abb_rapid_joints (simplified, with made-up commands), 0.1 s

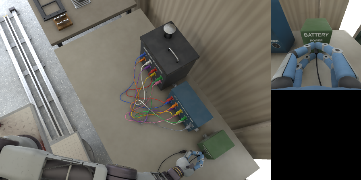R joints 39 87 68 -53 -52 111, 841 -383 70, 94 5 -35, 5 -100 1, 0, tips 19 -7 144, 18 5 144, -18 10 146, -18 -8 146. Torso joints 615. Base. Camera 538 -224 1175, 16 29 -95, 88 -47 0
MoveAbsJ [39.3,86.5,68.0,-52.8,-52.0,110.9], v10, fine, tool0;
g_MoveTo 0.0;
Set_thumb [18.5,-7.2,144.5];
Set_index [18.4,4.7,143.9];
Set_middle [-18.4,10.4,146.2];
Set_ring [-18.4,-7.8,146.3];
Set_torso [614.6];
Set_base [0.0,0.0,0.0];

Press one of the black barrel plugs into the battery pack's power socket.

MoveAbsJ [39.1,86.8,67.1,-52.9,-51.5,111.5], v40, fine, tool0;
Set_thumb [18.5,-2.9,142.5];
Set_index [18.4,-2.2,140.9];
Set_middle [-18.4,-1.5,141.5];
Set_ring [-18.4,4.7,140.8];
Set_base [0.0,0.1,0.0];
